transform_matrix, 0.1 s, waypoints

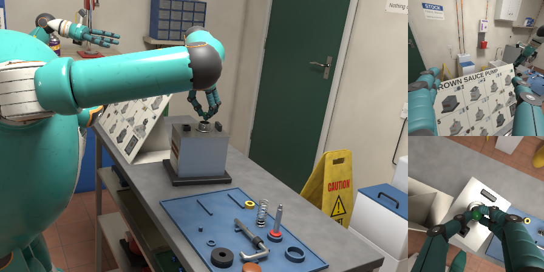R 510 14 210, 27 17 -95, 53 -85 0, 10, tips 0 -15 146, 12 12 146, -12 11 147. L 302 429 350, 90 -39 -17, -40 -92 -1, 126, tips 0 75 145, 12 -74 147, -12 -74 147. Base. Camera 36 -1004 559, 40 85 -35, 92 -39 10
right matrix: 0.804 0.529 0.270 0.510 0.502 -0.849 0.168 0.014 0.318 0.000 -0.948 0.210; gripper: 0.010; thumb: 0.000 -0.015 0.146; index: 0.012 0.012 0.146; middle: -0.012 0.011 0.147
left matrix: 0.154 -0.401 0.903 0.302 -0.082 -0.916 -0.393 0.429 0.985 -0.013 -0.174 0.350; gripper: 0.126; thumb: 0.000 0.075 0.145; index: 0.012 -0.074 0.147; middle: -0.012 -0.074 0.147
base: 0.000 0.000 0.000

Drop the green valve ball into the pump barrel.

right matrix: 0.803 0.528 0.276 0.511 0.499 -0.849 0.171 0.017 0.325 0.001 -0.946 0.200; gripper: 0.000; thumb: 0.000 -0.008 0.143; index: 0.012 0.007 0.145; middle: -0.012 0.005 0.145
left matrix: 0.153 -0.401 0.903 0.302 -0.082 -0.916 -0.393 0.429 0.985 -0.014 -0.173 0.350
